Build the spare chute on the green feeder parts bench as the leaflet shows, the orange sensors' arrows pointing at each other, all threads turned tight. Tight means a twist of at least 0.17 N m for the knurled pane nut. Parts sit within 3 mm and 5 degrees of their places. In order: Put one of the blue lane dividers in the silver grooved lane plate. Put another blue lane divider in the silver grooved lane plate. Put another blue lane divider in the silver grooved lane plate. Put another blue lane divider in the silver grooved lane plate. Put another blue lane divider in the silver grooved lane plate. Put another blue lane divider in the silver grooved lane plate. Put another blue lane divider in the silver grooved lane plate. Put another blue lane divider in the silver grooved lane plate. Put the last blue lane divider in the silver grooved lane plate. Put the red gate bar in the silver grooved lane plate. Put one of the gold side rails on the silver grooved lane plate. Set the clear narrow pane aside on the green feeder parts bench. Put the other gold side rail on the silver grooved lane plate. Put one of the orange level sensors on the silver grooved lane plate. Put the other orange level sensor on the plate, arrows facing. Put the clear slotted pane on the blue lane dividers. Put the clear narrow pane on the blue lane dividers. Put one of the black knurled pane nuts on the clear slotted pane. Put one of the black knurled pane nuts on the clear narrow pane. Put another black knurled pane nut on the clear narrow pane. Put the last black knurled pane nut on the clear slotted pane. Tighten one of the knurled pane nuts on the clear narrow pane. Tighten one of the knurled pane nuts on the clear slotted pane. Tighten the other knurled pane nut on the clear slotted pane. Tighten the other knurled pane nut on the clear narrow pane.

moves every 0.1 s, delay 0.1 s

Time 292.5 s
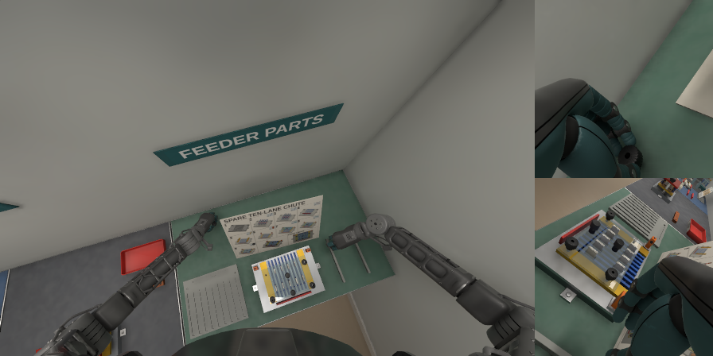C569 R577708260500600500407500463028t515525624i524568625m507569625r490540566e631607208 L435734281499600500478500402017t515468624i524435625m506437625r490459562e393627200 E500569

L500464499t500489497r500500497e476480498
L500461499m500505498r500499497
L500464500
L501474500t501487496i499506498r500499497
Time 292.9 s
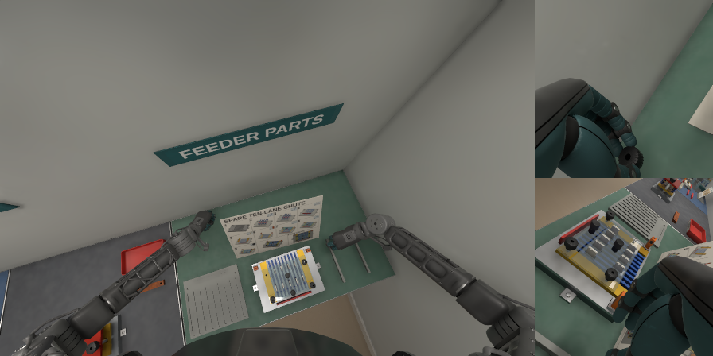C569 R577708260500600500407500463028t515525624i524568625m507569625r490540566e631607208 L434720281499600500478500402016t515469624i524437625m506438625r490458558e383619199 E500569

L501488500
hold
L500500500r500499499
hold
L495498498500503500500
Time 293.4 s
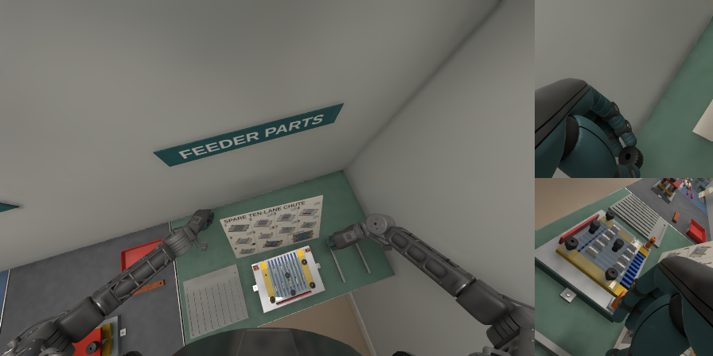C569 R577708260500600500407500463028t515525624i524568625m507569625r490540566e631607208 L435716281499600500478500402016t515468624i524436625m506437625r490457556e382617199 E500569

L488496493500508500500
L480493488500513500500
L475491483500517500500
L472490482500519500500
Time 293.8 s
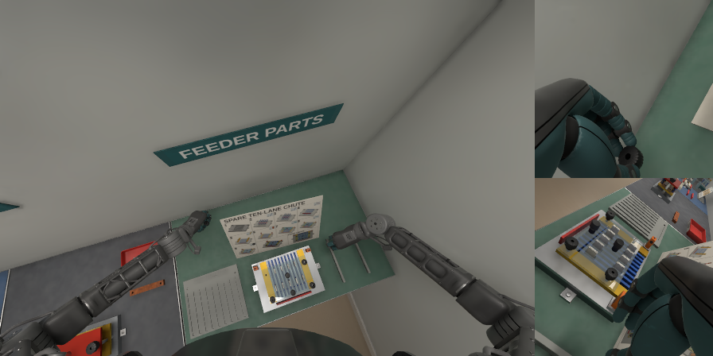C569 R577708259500600500407500463028t515525624i524568625m507569625r490540566e631607208 L429714278499600500465500406016t515468624i524436625m506437625r490457556e373607201 E500569

L471490482500520500500
L471490481500520499500
L472489480499519500500
L476490478499519500500
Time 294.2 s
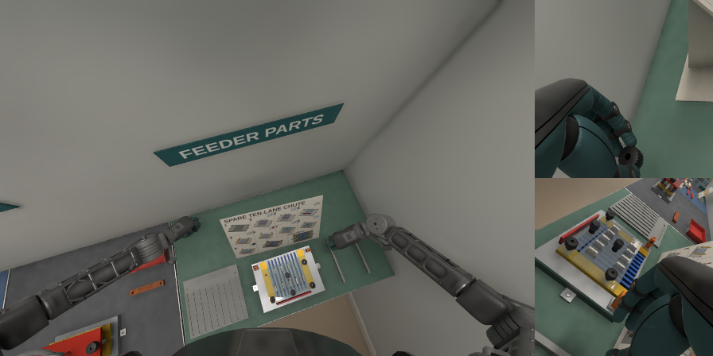C569 R577708260500600500407500463028t515525624i524568625m507569625r490540566e631607208 L417710270500600501440500420016t515468624i524436625m506437625r490457556e364590208 E500569

L483491476500519500500
L491492471500519500500
L501492465499519500500
L514495463499517500500
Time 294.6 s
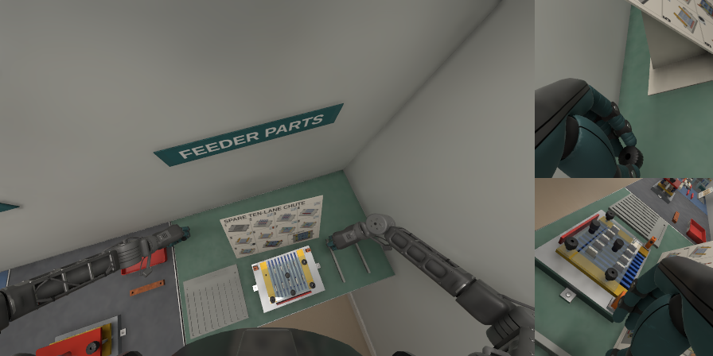C569 R577708259500600500407500463028t515525624i524568625m507569625r490540566e631607208 L411706260499600501421500439016t515468624i524436625m506437625r490457556e361579213 E500569

L530499462499513500500
L542502465499508500500
L548504472
L550505477
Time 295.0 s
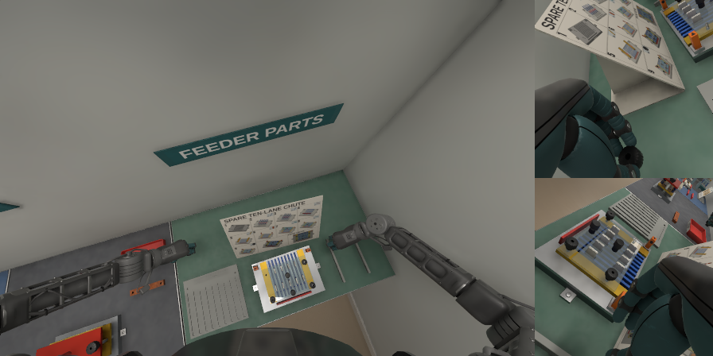C569 R577708260500600500407500463028t515525624i524568625m507569625r490540566e631607208 L424705245499600500412499453016t515468624i524436625m506437625r490457556e361582210 E500569

L552506479500498499500
L553506482500496499500
L553507483500494500500
L554508486500493500500e522540479
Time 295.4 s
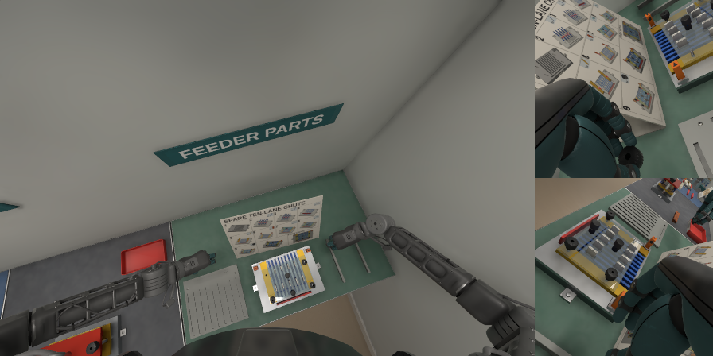C569 R577708259500600500407500463028t515525624i524568625m507569625r490540566e631607208 L446708236500600500413500450016t515468624i524436625m506437625r490457556e367597200 E500569

L554509487500492500500
L555508489500492500500
L555509488500492500500
L555509489500491500500
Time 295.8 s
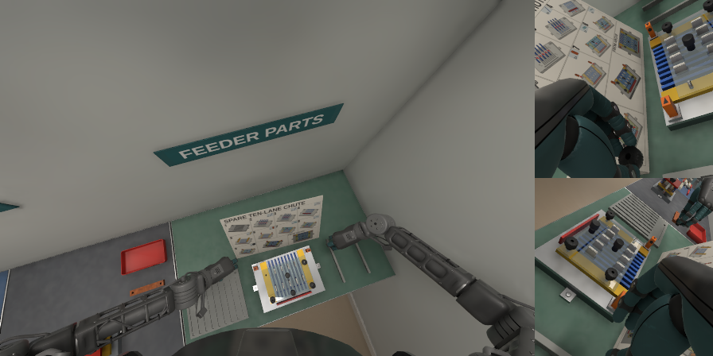C569 R577708259500600500407500463028t515525624i524568625m507569625r490540566e631607208 L468711231500600499420499440016t515468624i524436625m506437625r490457556e380614190 E500569

L555509488500491500500
L554509488500492499500
L552511489500492499500e550525476
L542516491500493500500e546520482
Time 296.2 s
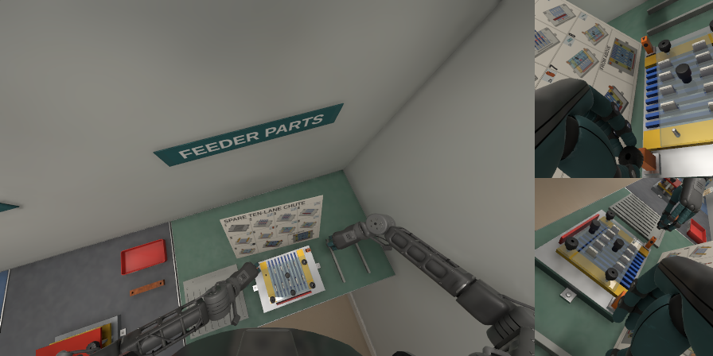C569 R577708260500600500407500463028t515525624i524568625m507569625r490540566e631607208 L493716226500600499429500430016t515468624i524436625m506437625r490457556e400626179 E500569

L527522494
L511521498500498501500
L502512500
hold
